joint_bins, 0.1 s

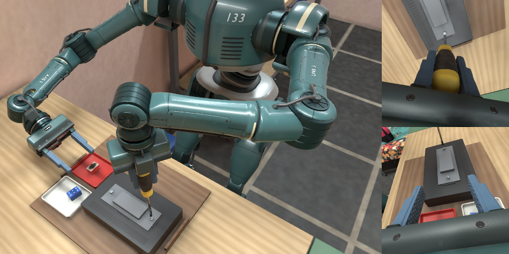R joints 50 42 -50 73 -54 72 -81, 530 -145 135, 0 93 -37, 100 0 -1, 66. L joints 94 21 -84 78 -88 98 -67, 524 84 223, 1 0 -100, -82 57 -1, 29. Torso joints 388. Base. Camera 781 375 773, -58 -39 -72, -56 83 0

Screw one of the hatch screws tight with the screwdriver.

128 128 128 128 128 128 128 152 128 128 127 128 128 128 168 1 128 128 128 128
